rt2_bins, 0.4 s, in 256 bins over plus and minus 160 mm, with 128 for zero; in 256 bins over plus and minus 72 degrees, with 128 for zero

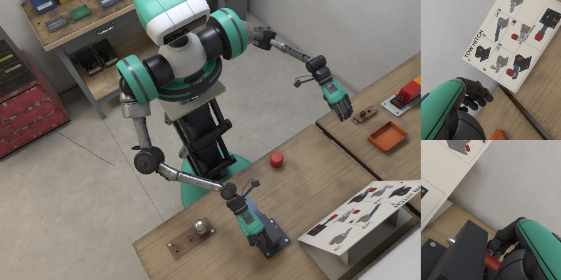R 649 -111 948, 40 2 -92, 92 -1 40, 15, tips 14 31 123, 21 60 126, 4 61 126, -13 54 122, -28 55 109. L 439 440 1061, 37 19 -91, -90 30 -30, 75, tips 15 -2 124, 21 -91 125, 4 -92 125, -12 -92 122, -27 -90 109. Base. Camera 923 -332 2166, -52 21 -83, 53 84 -13

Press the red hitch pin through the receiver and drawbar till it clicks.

0 128 126 127 128 128 128 253 128 129 128 128 130 130 128 129 129 128 126 127 128 128 128 128 128 128 128 128 128 57 128 128 128 128 128 128 128 128 128 128 128 128 128 128 128 128 128 128
